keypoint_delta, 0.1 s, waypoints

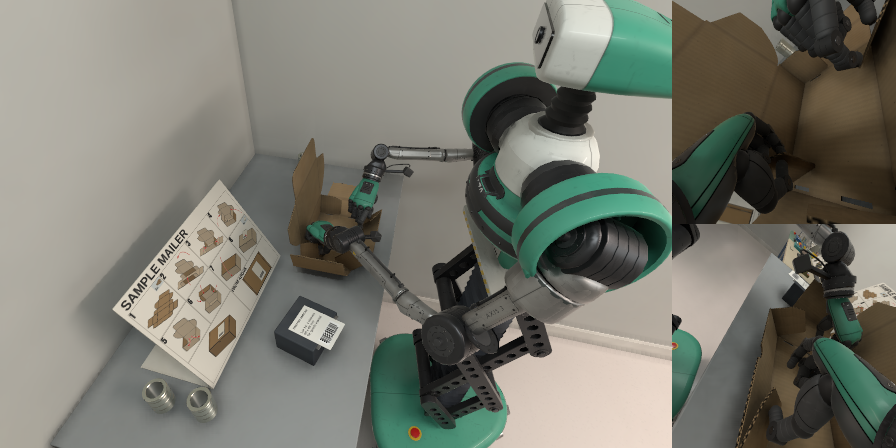R 106 819 857, -6 99 -13, -41 -14 -90, 36, tips 15 11 112, 15 81 113, 6 44 74, -10 40 66, -22 39 60. L -39 832 764, -32 94 11, 32 22 -92, 0, tips 15 -38 104, 19 -52 108, 7 -45 62, -10 -43 56, -22 -41 51. Base. Camera 878, 1 69 72, 100 -2 0

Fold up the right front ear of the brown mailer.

R480471510503500503498498496t500500500i500500500m500500500r500500500l500500500 L499511499502501498502502498t505483491i504517486m500501501r500501500l500500500 B500500500
